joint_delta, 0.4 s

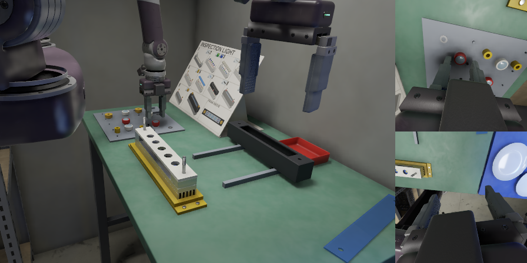R joints 23 7 22 105 0 46 -42, 380 -325 293, 0 0 -100, 31 -95 0, 94. L joints 16 60 1 110 0 10 -105, 420 294 46, 0 0 -100, -100 -2 0, 40. Torso joints 834. Base. Camera 81 -643 405, 44 81 -39, 89 -46 5

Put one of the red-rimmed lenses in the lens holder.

R500500500500500500500501 L499506501495500498501500 B500500500
